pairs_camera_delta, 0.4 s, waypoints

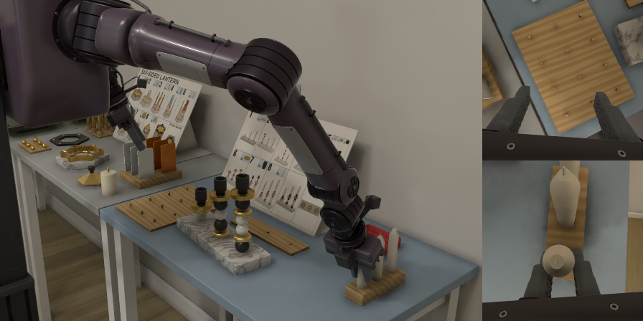R 257 241 1236, 32 71 63, 75 22 -63, 20. L -284 -53 1646, 44 82 37, 16 33 -93, 70. Base. Camera 709, 0 -94 -34

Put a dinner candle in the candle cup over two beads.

R: position x=-10 y=-60 z=-11 grip=-6 | L: position x=+0 y=+0 z=+0 | base forward=+1 left=+0 turn_left=+0.0
